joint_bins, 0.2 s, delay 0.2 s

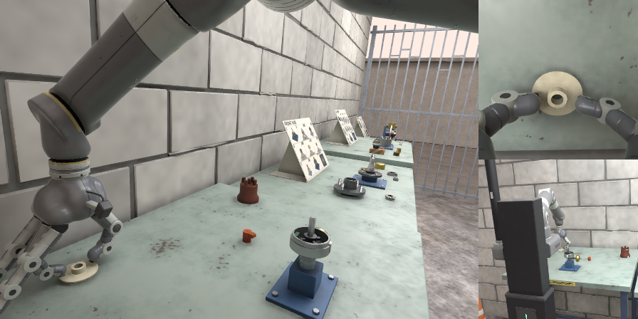R joints -14 73 -7 53 -9 63 -94, 768 142 17, 0 0 -100, 9 100 0, 38, tips 0 -32 158, 30 125 157, 0 30 160, -30 125 157. Torso joints 881. Base. Camera 297 406 345, 47 -85 -23, -87 -49 6

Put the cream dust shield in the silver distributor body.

128 129 128 127 128 128 128 45 128 129 128 128 128 128 128 126 128 128 128 128 128 128 128 128
